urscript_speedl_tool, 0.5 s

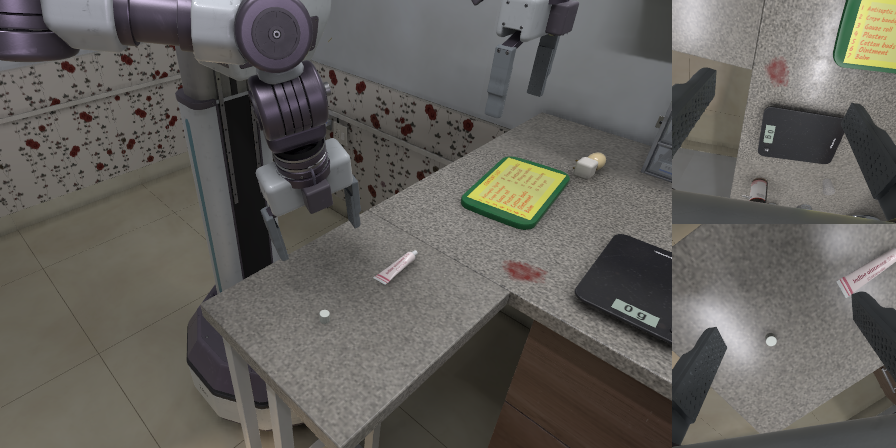R -25 411 537, 11 97 23, 89 -20 40, 104. L 257 249 647, 0 100 0, 73 0 68, 104. Camera 536, 0 59 81, 100 0 0

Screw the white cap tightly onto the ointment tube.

speedl(in_tool([-0.029, -0.017, -0.039, 0.34, -0.18, -0.58]), a=5) # right
rq_move(0) # right
speedl(in_tool([0.000, 0.000, 0.000, 0.00, 0.00, 0.00]), a=5) # left
rq_move(0) # left
